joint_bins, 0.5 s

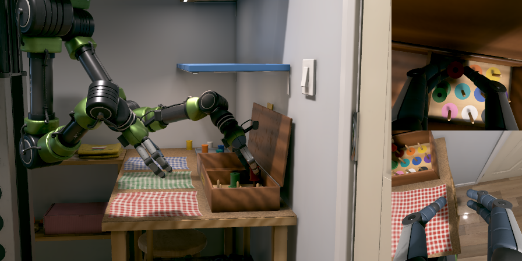R joints 49 -13 136 61 -115 63, 394 -360 145, 61 -4 -79, -8 -100 -1, 38, tips 0 -29 146, 12 27 146, -12 27 147. L joints -31 28 77 22 -61 110, 670 -126 83, 50 3 -87, 6 -100 0, 21, tips 0 19 145, 12 -19 146, -12 -19 147. Torso joints 578. Base. Camera 383 -1587 410, 7 99 -14, 100 -8 -1

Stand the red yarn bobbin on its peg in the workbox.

128 128 128 128 128 128 77 128 128 128 128 128 128 128 128 128 128 127 122 129 134 125 13 128 128 128 128 128 128 128 128 128 128 128 128 128
